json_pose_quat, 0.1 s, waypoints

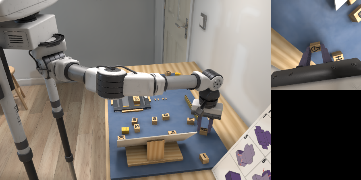R 865 -26 36, 0 1 -100, -98 20 0, 29. Base. Camera 744 -839 677, -16 85 -50, 98 18 -3
{"arm": {"position": [0.865, -0.026, 0.036], "rotation": [0.004, -0.634, 0.774, 0.001], "gripper": 0.029}, "base": [0.000, 0.000, 0.000]}

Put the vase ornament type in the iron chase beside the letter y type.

{"arm": {"position": [0.865, -0.026, 0.039], "rotation": [0.005, -0.632, 0.775, 0.000], "gripper": 0.024}}
